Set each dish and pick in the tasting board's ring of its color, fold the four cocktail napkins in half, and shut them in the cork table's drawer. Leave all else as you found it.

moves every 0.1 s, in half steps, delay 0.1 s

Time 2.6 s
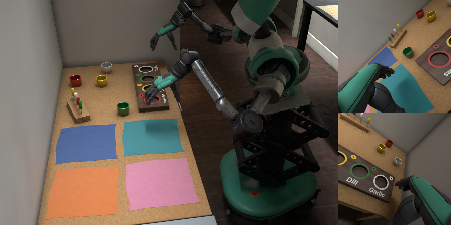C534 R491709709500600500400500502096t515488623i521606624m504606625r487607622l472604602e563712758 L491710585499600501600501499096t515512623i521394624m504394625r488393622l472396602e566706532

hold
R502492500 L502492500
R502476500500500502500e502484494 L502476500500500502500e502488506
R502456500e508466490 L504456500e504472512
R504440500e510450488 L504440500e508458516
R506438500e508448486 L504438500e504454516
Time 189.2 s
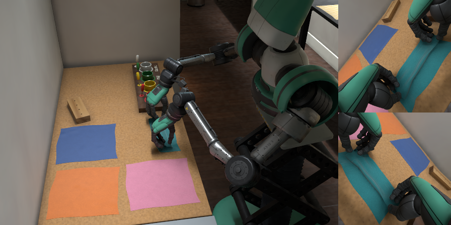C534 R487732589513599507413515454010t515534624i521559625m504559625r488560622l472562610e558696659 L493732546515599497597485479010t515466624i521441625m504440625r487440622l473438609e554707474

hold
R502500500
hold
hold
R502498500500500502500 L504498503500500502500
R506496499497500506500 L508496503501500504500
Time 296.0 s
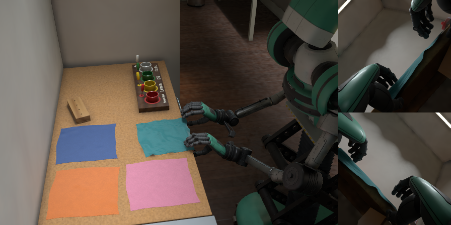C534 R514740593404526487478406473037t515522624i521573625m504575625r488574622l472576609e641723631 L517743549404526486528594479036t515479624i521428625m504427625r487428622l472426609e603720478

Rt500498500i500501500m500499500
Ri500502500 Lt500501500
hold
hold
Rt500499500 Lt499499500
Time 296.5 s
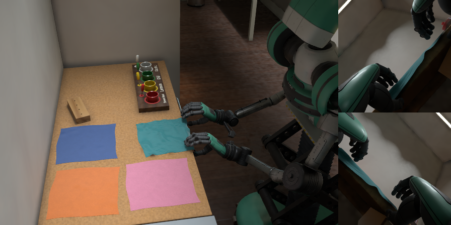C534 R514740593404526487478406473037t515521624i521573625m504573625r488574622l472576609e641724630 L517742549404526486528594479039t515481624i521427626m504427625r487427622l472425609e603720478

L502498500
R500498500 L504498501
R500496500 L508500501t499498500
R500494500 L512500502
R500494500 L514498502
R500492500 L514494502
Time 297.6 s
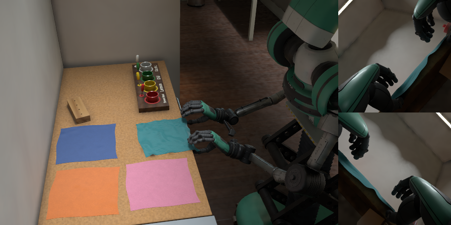C534 R514738593404526487478406473038t515520624i521573625m504573625r488574622l472576609e641723631 L520740550404526486528594479037t515479625i521427626m504427625r487427622l472425609e605720476

R500494500 L500486500
R500494500 L500490500
L500494500
L500496500
hold
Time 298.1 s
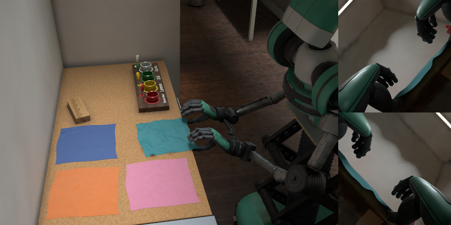C534 R514737593404526487478406473038t515520624i521573625m504573625r488574622l472576609e641723631 L520737550404526486528594479038t515480625i521427626m504427625r487427622l472425609e605720475

hold
hold
Rt500504500i500496500m500495500r500495500l500494500 Lt500494500i500506500m500505500r500506500l500504500
hold
Rt500504500i500496500r500495500 L502500500i500506500m500505500r500506500l501504500
Rt500503500i500496500m500495500r500494500l500495500 Lt500493500i500506500m500505500r500506500l501505500
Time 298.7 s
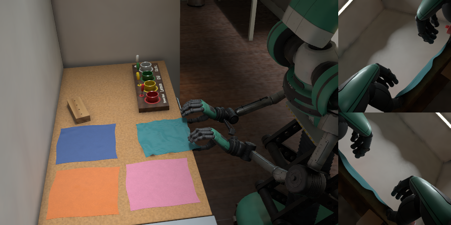C534 R514737593404526487478406473031t515523624i521570625m504569625r488570622l472571609e641723631 L520737550404526486528594479031t515477625i521432626m504431625r487432622l472428609e605720475

Rt500503500i500496500m500495500r500494500l500495500 Lt500494500i500506500m500505500r500506500l500505500
Rt500503500i500496500r500494500l500495500 Lt500493500i500506500m500505500r500506500l500505500
Rt500504500i500496500m500495500r500494500l500495500 Lt500492499i500506500m500505500r500506500l500505500
Ri500496500m500495500r500494500l500495500 Lt500491499i500506500m500505500r500506500l500506500
Rt499504500i500496500m500495500r500494500l500495500 Lt500490499i500506500m500505500r500506500l500506500
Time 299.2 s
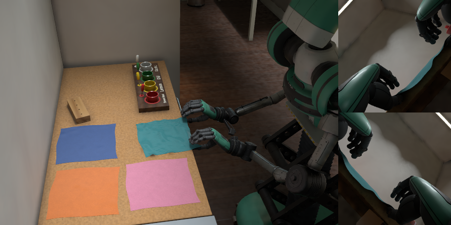C534 R514737593404526487478406473020t516528624i521564625m504562625r488561622l472564609e641723631 L521737550404526486528594479018t515473625i521440626m504438625r487440622l472435610e605720475

Rt499504500i500496500m500495500r500494500l500495500 Li500507500m500505500r500506499l500506500
Rt500504500i500496500m500495500r500494500l500495500 Lt500490499i500507500m500505500r500506499l500506500
Rt500504500i500496500m500495500r500494500l500495500 L496498499t500489499i500507499m500505500r500506500l500506500
Rt500504500i500495500m500495500r500494500l501495500 Lt500489499i500507498m500506500r500505500l500506500
Rt500504500i500495500m500495500r500494499l501495500 Lt500487498m500506499r500505500l500506500
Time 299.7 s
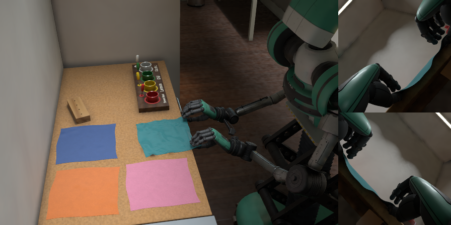C534 R514737593404526487478406473008t515533624i521558625m504555625r488552622l472556609e641723631 L521737550404526486529594479006t515469626i521450625m504446626r487449622l472445610e605720475

Rt500504500i500495500m500495500l500495500 Lt500485498m500506500l501506500
Rt500505500i500495500m500495500l500495500 Lm500505500
Rt500505500i500495500m500495500r500499500 Lt501486497i500502499m500500499
Rt500505500i500495499 Lt502479493i499506497m500502498
Rt500506500i500494499 Lt503470490i499510496m500505497
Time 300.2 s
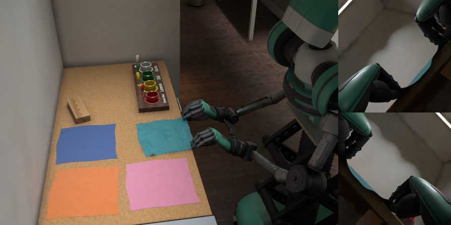C534 R514737593404526487478406473000t515538625i521552626m504548626r488547621l472549609e641723631 L521737550405526486529593479000t514465627i521452625m504452625r487453621l473451610e605720475

Rt500507499 Lt503468489i498512495m500506498
Ri500497499
Rt501514495i499493497m501496497 Lm501505498
Rt502522491i499489495m501494496
Rt502524490i499488495m501493496 L492498497500500500500
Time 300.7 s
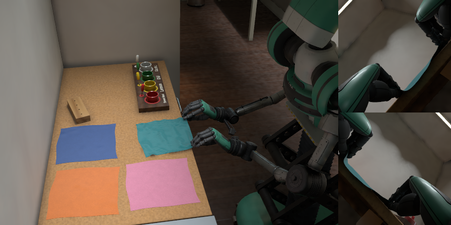C534 R514737593404526487478406473000t515539626i521550625m504547626r488547621l472549609e641723631 L521737550404526487529594479000t513461626i519451625m504454625r487453621l473451610e605720475

L494498497
R500502500 L496500497
R500504500 L498502498
R500504500 L500504498
R502504500t501520492i497491496m500496497 L502504498
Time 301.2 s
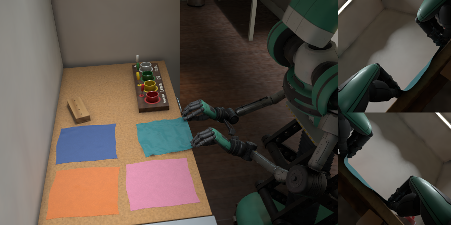C534 R514737593404526487478406473000t516540625i523548625m504546625r488547621l472549609e641723631 L521737550404526487529594479000t513461626i519451625m504454625r487453621l473451610e605720475

R502506500t502522491i497490496m500495497 L504506501
R502506500t502523491 L506506501
R500504500t502517494i499492497m501497499 L508504503
R502502500t501511496i499494498m501498499 L508504501
R502502500 L506504501
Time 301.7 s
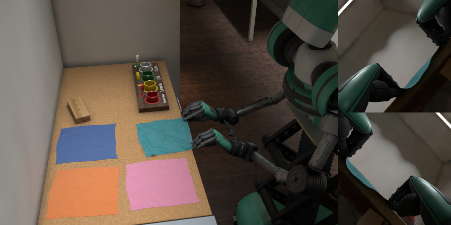C534 R514739593404526487478406473000t515541625i521549625m504546625r488547621l472549609e641723631 L522738550404526487529594479000t513461626i519451625m504454625r487453621l473451610e606720475

R502504500 L506504501
L504502501
L502502500
hold
hold
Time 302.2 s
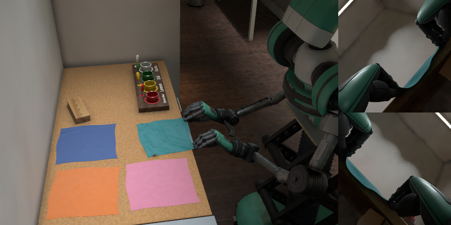C534 R515739593404526487478406473000t514540625i521549625m504546625r488547621l472549609e641723631 L523739550404526487529594479000t513461626i519451625m504454625r487453621l473451610e606721476

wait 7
R500496500501500496500 L502494500501500496500
R502488500501500492500 L502488500501500492500
R504476501502500484500 L500476500502500484500
R506466501503500478500 L498468500503500476500
R504460501504500474500 L496460499504500472500e499490480
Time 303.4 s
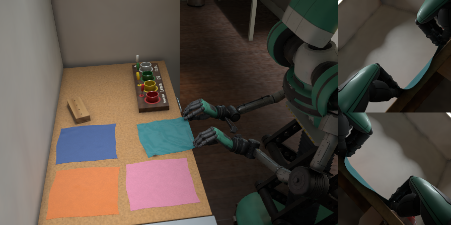C534 R515736593407534487471409472000t514541625i521549625m504546625r488547621l472549609e644722631 L523736550407534487536591480000t513461626i519451625m504454625r487453621l473451610e607720474

R502458502504500474500 L496460501504500472500
R500462502504500472500 L494464501504500472500
R498468500504500470500 L494472499504500470500
R496470497504500470500 L494474499504500468500
R494470499504500468500 L494474499504500468500
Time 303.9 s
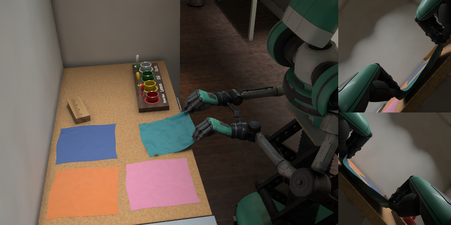C534 R516728593418556489450419469000t514541625i521550625m504547625r488547621l472549609e648720631 L522729550418556488558580483000t513461626i519451625m504453625r487453621l473452610e607719470

R494472499504500468500 L492474501504500468500
R492472499504500468500t502512496 L492474501504500468500e479492507
R492472499504500468500t501511497e455520488 L490474501504500468500e473490508
R492472499505500466500e443522490 L490474499504500468500
R492474499505500466500e432520495 L490474499505500466500
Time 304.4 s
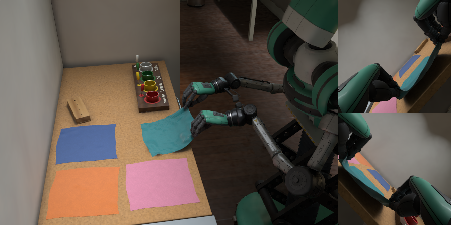C534 R515722593438578492428439466000t514541625i521550626m504547625r488547621l472549609e638725628 L521723550439579491579560486000t513460626i519450625m504453625r487453621l473452610e601717472

R490472499505498466500t502512495i500492497e419518499 L490470501504500468500
R490468499505498466500t501510496i500493497e407514501 L488468500504500468500
R488464498505500466500t502512496i499492497e396508504 L486468500504500468500
R488464500504500468500t502515495i498492497m501495498e393500503 L484468498504500468500
R488468500504500468500t501513495i499493497m501496498 L484468498504500468500
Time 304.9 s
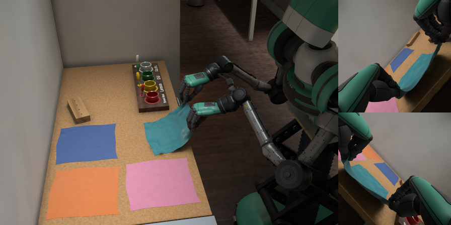C534 R513715593460591494415461464000t515541625i521550625m504547625r488547621l472549609e620728628 L519717550460592494591539488000t513460626i519450625m504453626r487453621l473452610e595715476

R490474499504500472500t501511497i499494498 L488472498504500474500
R492478499503500478500m500496498 L490478499503500478500
R496484499502500484500 L494488499502500486500
R498490500503500490500 L496492499501498490500
L500496500
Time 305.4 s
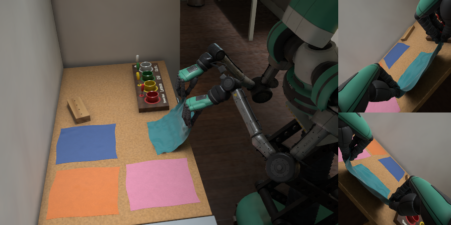C534 R512709592479598497409479463000t514542625i521551626m504548626r488547621l472549609e599725628 L516712550479598497597521489000t513460626i519450625m504453626r487453621l473452610e587711483

R500498500500500498500
hold
hold
R500500500
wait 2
R500502500
hold
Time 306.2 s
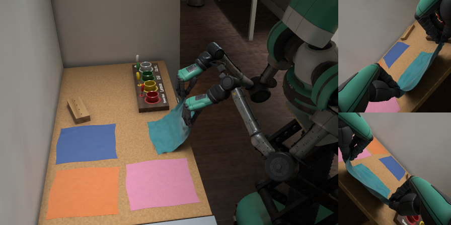C534 R512709592480598497409480463000t514542625i521551626m504548626r488547621l472549609e598725628 L516711549480598497597520489000t513460626i519450625m504453626r487453621l473452610e587711483

hold
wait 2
R498502500500500498500 L500502500500500498500
R494508499501500496500 L500508500501500496500
R488516496501500494500 L498516500501500494500
R484522496501500490500 L498522498501500492500
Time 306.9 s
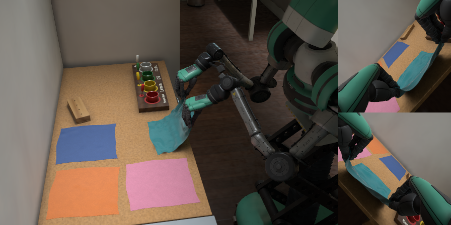C534 R511710592481598497409481463000t514542625i521551626m504548626r488547621l472549609e598725628 L516712549481598497598519490000t513460626i519450625m504453626r487453621l473452610e587711483

R480524495501500490500 L494524497501500490500
R476522497502500488500 L492524497501500490500
R472520496502500488500 L488524496501500490500e497494495
R471518494502500486500 L484522496504500488500e489488492
R469516494502500484500 L479518493504500484500e479478491
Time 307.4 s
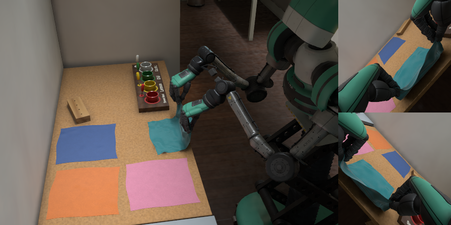C534 R506716591490600498408490463000t514542625i521551626m504548626r488547621l472549609e593724626 L515718549489599498599511489000t513460626i519450625m504453626r487453621l473452610e587711483

R469514494502500484500 L475516492503500480500e478480499
R467512493502500486500 L473514494503500480500e475478505
R469514494502500486500 L474512496502500482500e477478505
R467512493502500486500 L475512494502500484500e477476503
R469512492502500488500 L473510492502500484500e479476503
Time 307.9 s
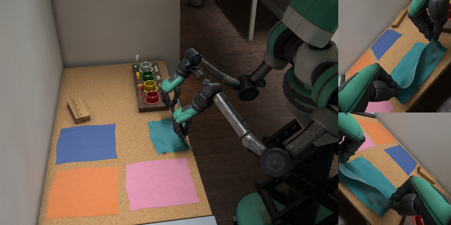C534 R499720590504600500407503463000t514542625i521551626m504548626r488547621l472549609e583720623 L510723548504600500599496490000t513460626i519449626m504452626r487453621l473452610e582706483

R469514492504500488500 L473512492502500484500e481480507
R469516494504500488500 L473512494502500484500
R468516496502500488500 L474512496502500486500
R470516496501500490500 L475512494504500486500
R471516494501500490500 L475512494504500486500
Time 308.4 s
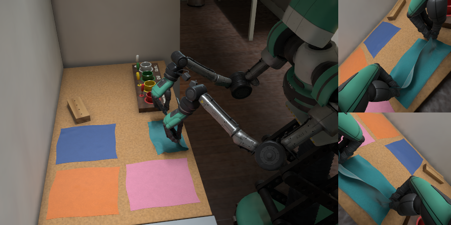C534 R491724588515599502408515463000t514542625i521551626m504548626r488547621l472549609e574714620 L503726546518598502598482489000t513459626i519449626m504452626r487453621l473452610e577701486

R471518494502500488500 L473514492502500484500
R471518494502500486500 L473514494502500482500
R470520496502500486500 L475516494502498482500
R470520496502500488500 L476514497502500484500
R475522494501500490500e475474494 L476516497502500488500
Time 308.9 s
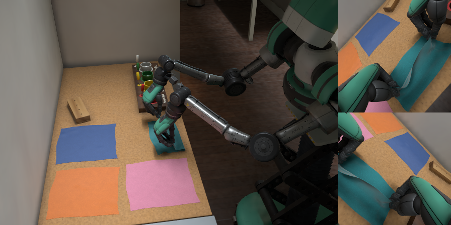C534 R484728587526596503411526463000t514542625i521551626m504548626r488547621l472549609e566708617 L497730545532595504594469489000t513459626i519449626m504452626r487453621l473452610e572696491

R477522495501500492500t502511496i500492497e477474503 L477516495501500490500
R476522499501500494500t502510496e479476503 L480518495501500490500
R480518499501500494500 L484516498501500492500
R484516498 L486512498501500494500e488476511
R490510497501500496500 L490506499501500496500e489478505
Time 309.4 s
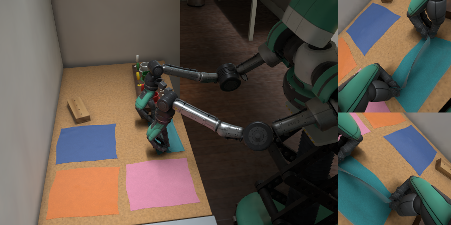C534 R478734586534594504413533463000t515542624i522551626m504548626r488547621l472549609e560702615 L492734544541591505591459488000t513459626i519449626m504452626r487453621l473452610e568690497

R494506497 L494504497501498496500e494482501
hold
hold
hold
hold
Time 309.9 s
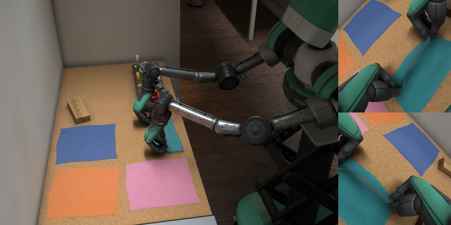C534 R477736585535593505414535463000t515542624i522551626m504548626r488547621l472549609e559700614 L491735544544590506590457488000t513459626i519449626m504452626r487453621l473452610e567687498

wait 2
Ri498493498r500501500 L500498500t505474490r500499500l500499500
R500496500t501503498i499499499m500502499r499506501l499505501 L500496500t504484494i501507497m500500498r500494501l499495500
R498494500t500492500i499510500m500514501r499514501l498512501 L500494500t503502498i502493500m500488499r499486501l498488501e497490492
R498492500t500485500i500515500m500518500r500518501l499520501 L500492500t502515499i502484501m500482501r500484500l499481500e495488489
Rt501484500i499518500r500517500l499517500 Lt502517499i501482500m500485500r500483500l500483500
R500496500i500513499m500510499l502511499 L500496500i501483500m500487500r501489499l501491499
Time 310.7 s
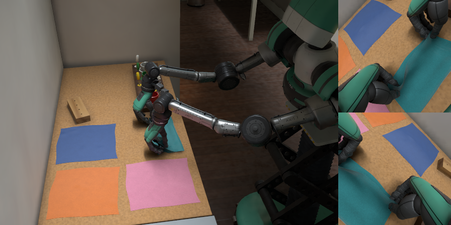C534 R476735585535593505414535463007t515536624i521557626m504559626r487559622l471560610e559699614 L491735543544590506590457489003t514462625i521445626m504443625r487442622l471441610e566685497

Rt500495500i500506500r500505499l502505499 Lt500506499i500494499m500494499l501494499
Lt500501500r500498500
L500498500
hold
hold
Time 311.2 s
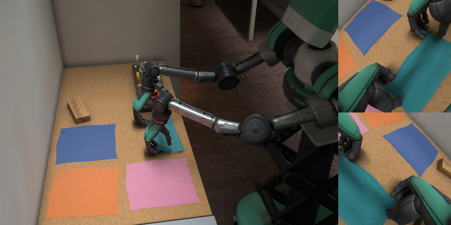C534 R476735585535593505414535463029t515524624i521569626m504569625r487569621l473571609e558699614 L491734543544590506590457489030t515476625i521431625m504431625r487431622l472428609e566685497

hold
R496498499 L496500499500500502500
R492498499500500502500 L492498499499500506500
R484498498499500506500 L484498498499500510500
R478498497501500510500 L478498497498500512500
R474494496498500512500 L472498496498500514500
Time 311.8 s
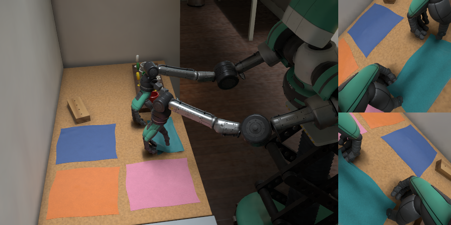C534 R474734585533594504413532463029t515524624i521569626m504569625r487569621l473571609e558699614 L488734543540592505591461489030t515476625i521431625m504431625r487431622l472428609e566685497

R476492497499500510500e495490503 L470496496498500514500
R482486498499500510500e497494508 L472496496498500516500
R488484498498502512500e503502508 L476492499498500516500
R496482497498500512500 L482486498498500516500
R498478500498500512500 L488478498498500516500
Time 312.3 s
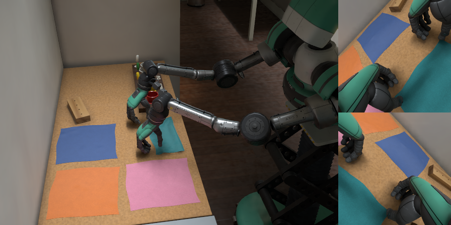C534 R469732584524597503410524463029t515524624i521569626m504569625r487569621l473571609e557697614 L481733542528596503596472489030t515476625i521431625m504431625r487431622l472428609e566684497

R498476500499500510500 L494474497498500514500
R498478500499500510500 L496472497498500514500
R498482500499500508500 L496474499498500512500
R500486500499500508500 L498480500499500510500
R500488500 L500486502499500506500
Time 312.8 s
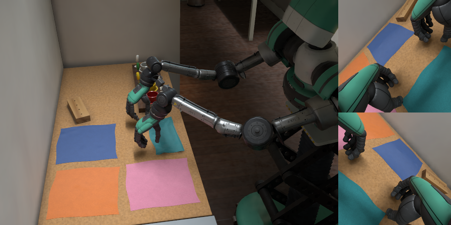C534 R468727584516599502408515463029t515524624i521569626m504569625r487569621l473571609e559699616 L479727542516599502598484490030t515476625i521431625m504431625r487431622l472428609e566685493

L500492500499500504500
R500496500
L500498498
hold
hold
hold
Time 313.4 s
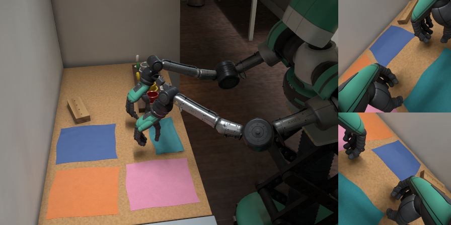C534 R468726584514599502408514463029t515524624i521569626m504569625r487569621l473571609e559700616 L479725542514599502598486489030t515476625i521431625m504431625r487431622l472428609e567685492

R504498488500500502500t500495500i500505500m500505500r500505500l500505500 L503500490t500505500i500495500m500495500r500494500l500495500
R508498475t500490500i500510500m500510500r500510500l500510500 L505500477500500502500t500509500i500490500m500490500r500490500l500491500
R513500451499500504500t500491500 L511498453499500504500i500491500
R517498434499500504500e506510487 L513498433499500506500l500495500
R521498420499500506500e503506490 L515498421499500506500
R521496418499500506500e499500494 L516498417499500506500
